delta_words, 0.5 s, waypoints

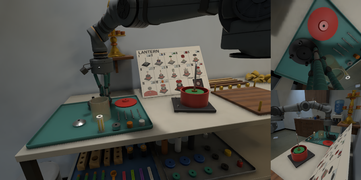R -159 236 622, -2 100 3, 100 2 -3, 13. Base. Camera 286, -2 30 95, 100 7 0

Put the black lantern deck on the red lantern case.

R right 174 up 81 near 4 cw 8 close 5 B500500500
